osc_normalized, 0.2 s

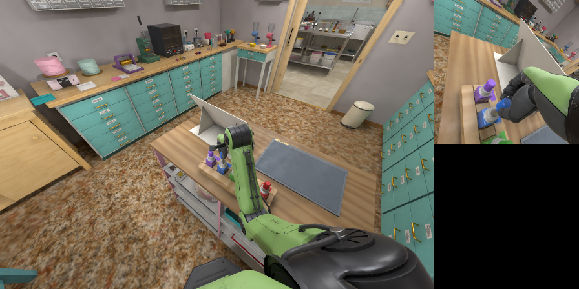R 520 -174 176, 0 0 -100, 100 -8 0, 16, tips 16 31 124, 24 61 125, 5 62 126, -10 43 56. Base. Head -17 46. Camera 127 -24 666, 66 -21 -72, -30 -95 0

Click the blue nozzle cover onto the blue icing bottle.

[-0.001, 0.002, -0.016, 0.000, 0.000, 0.000, 0.97, 0.000, 0.000, 0.000, 0.000, 0.000, 0.000, 0.000, 0.000, 0.000, 0.000, 0.000, 0.000, 0.000, 0.000, 0.000, 0.000, 0.000]
